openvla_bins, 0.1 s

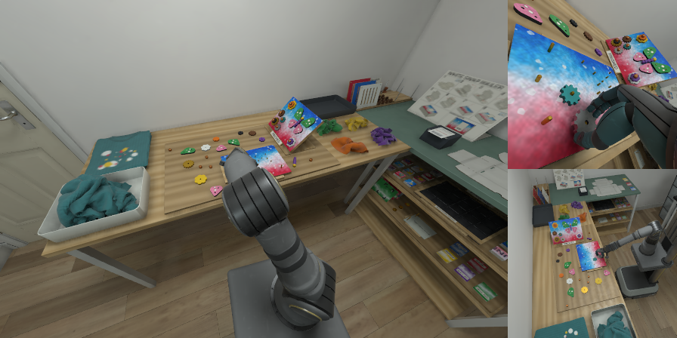R -18 23 772, 0 69 72, 45 -64 62, 35, tips 13 14 104, 18 62 105, 3 61 105. Base. Camera 622, 0 -69 -72

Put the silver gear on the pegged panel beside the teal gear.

128 129 129 128 128 128 64 128 128 128 128 128 128 128 128 128 128 128 128
